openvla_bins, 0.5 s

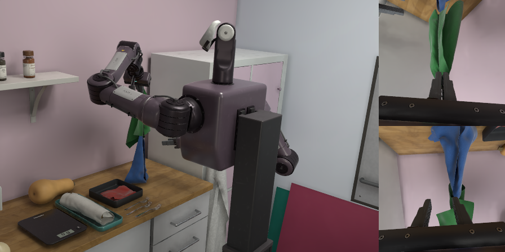R -102 74 1945, -83 7 55, -53 20 -82, 40. L -222 -162 1885, 5 48 87, -98 -15 14, 2. Base. Camera 1708, 6 -96 -27

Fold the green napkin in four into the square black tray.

128 128 128 128 128 128 92 123 130 130 128 162 150 7 128 128 128
